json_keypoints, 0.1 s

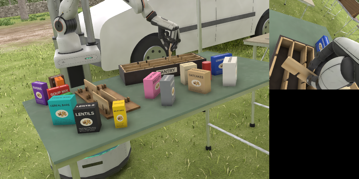R 486 557 152, 1 3 -100, 38 93 3, 1, tips 21 54 176, 33 76 178, 9 75 178, -14 61 80, -31 59 72. Base. Camera 1948 50 491, -92 17 -34, 23 97 -12
{"arm": {"points": [485.7, 553.6, 271.6, 482.6, 547.8, 151.3, 490.3, 566.8, 151.9], "thumb": [21.4, 53.8, 176.1], "index": [33.3, 76.1, 177.7], "middle": [8.6, 75.4, 178.3], "ring": [-14.2, 61.3, 79.6], "little": [-31.2, 59.4, 72.3]}, "base": [0.0, 0.0, 0.000]}

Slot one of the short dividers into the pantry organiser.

{"arm": {"points": [476.5, 596.1, 269.6, 475.2, 591.5, 149.3, 478.8, 611.1, 150.2], "thumb": [22.5, 71.8, 170.1], "index": [31.6, 68.3, 174.8], "middle": [7.9, 66.0, 174.0], "ring": [-14.6, 61.0, 79.7], "little": [-30.3, 58.8, 73.1]}}
